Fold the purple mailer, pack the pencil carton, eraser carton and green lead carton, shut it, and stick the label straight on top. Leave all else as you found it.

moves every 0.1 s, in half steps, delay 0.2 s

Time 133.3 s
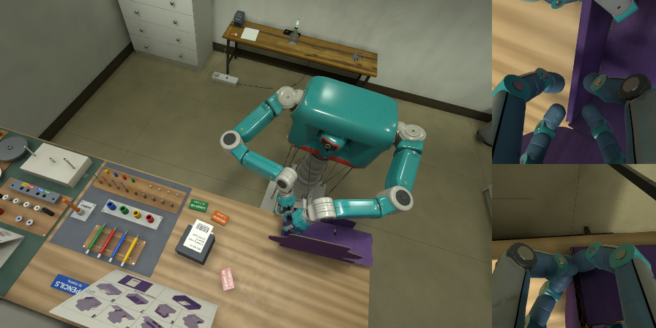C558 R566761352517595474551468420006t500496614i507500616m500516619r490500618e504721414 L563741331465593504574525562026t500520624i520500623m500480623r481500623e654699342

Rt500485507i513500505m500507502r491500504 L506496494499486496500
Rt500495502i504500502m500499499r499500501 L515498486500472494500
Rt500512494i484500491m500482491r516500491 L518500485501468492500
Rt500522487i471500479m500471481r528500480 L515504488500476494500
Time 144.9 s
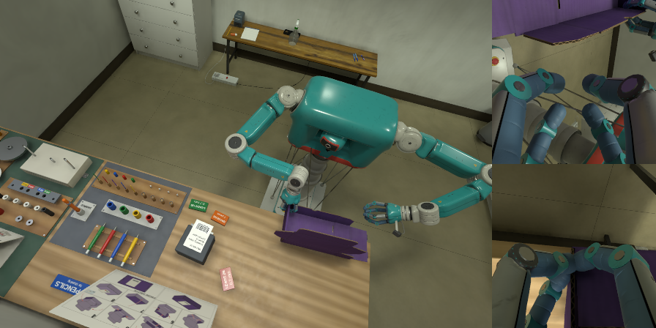C558 R568761356498598479559484421008t500493617i507500618m500515620r489500620e509717407 L650742345421558521443442442020t500516623i517500623m500482623r482500623e756694367

Rt500461503i551500503m500548502r450500502 Lt500499500i499500500m500502500r502500500
Rt500473497i533500497m500530497r468500497
Rm500513497r486500497 Lt500502501
Rt500492498
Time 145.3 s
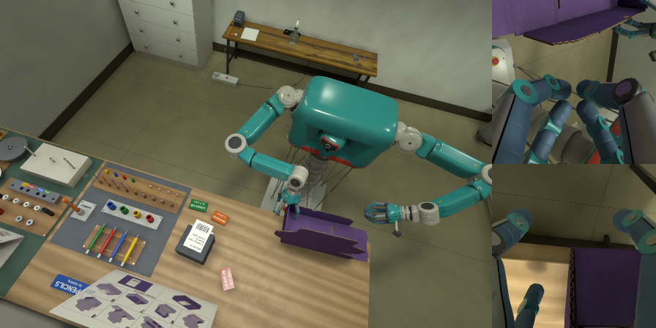C558 R568761356498598479559484421104t500443625i559500625m500561625r440500625e509717407 L650742345421558521443442442013t500514623i513500622m500487622r487500623e756695366

Lr499500500
hold
hold
hold
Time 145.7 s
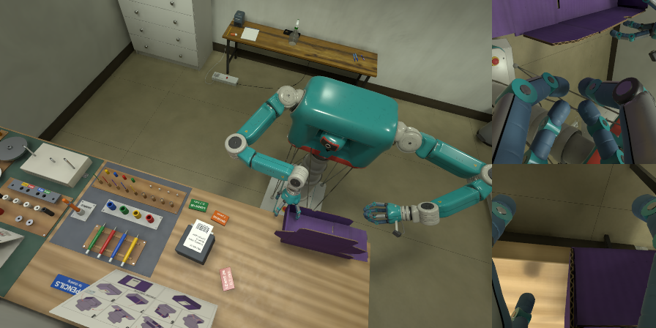C558 R568761356498598479559484421116t500435623i565500623m500565623r436500623e509717407 L650742345421558521443442442015t500514623i515500623m500486623r485500623e756695366

hold
R502496501
R504496499
hold
R504498499
R504498499
